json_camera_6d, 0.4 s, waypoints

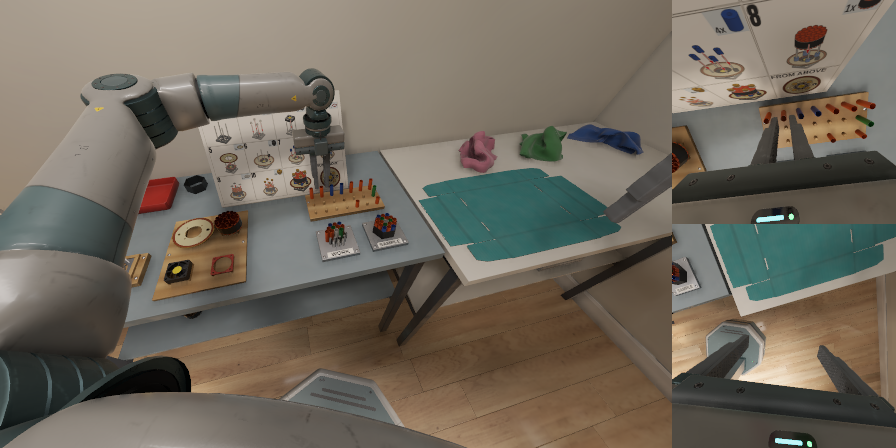R 499 -8 334, 0 66 75, 98 14 -12, 128. L -45 -126 692, 0 66 75, 97 -17 15, 20. Base. Head 11 49. Camera 512, 0 -66 -75
{"right": {"position": [0.499, -0.008, 0.334], "rotation": [0.187, -0.740, 0.646, 0.982, 0.142, -0.123], "gripper": 0.128}, "left": {"position": [-0.045, -0.126, 0.692], "rotation": [-0.231, -0.728, 0.646, 0.973, -0.174, 0.151], "gripper": 0.020}, "base": [0.000, 0.000, 0.000], "head": [0.189, 0.851]}

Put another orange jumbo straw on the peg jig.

{"right": {"position": [0.499, -0.008, 0.334], "rotation": [0.188, -0.740, 0.646, 0.982, 0.141, -0.123], "gripper": 0.128}, "left": {"position": [-0.047, -0.119, 0.707], "rotation": [-0.233, -0.732, 0.641, 0.972, -0.174, 0.155], "gripper": 0.020}, "base": [0.000, 0.000, 0.000], "head": [0.179, 0.849]}
